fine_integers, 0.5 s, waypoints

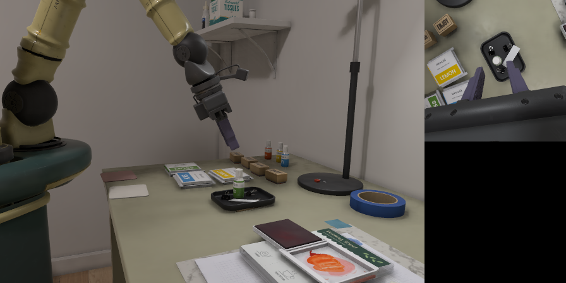R 225 -440 141, 22 -36 -91, -85 -53 0, 40. Camera -501 -713 285, 90 40 -18, 41 -91 1
22479,-44045,14127,25167,-13978,5546,3988

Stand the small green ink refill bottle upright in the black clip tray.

22161,-43572,17400,25162,-14024,5514,3988
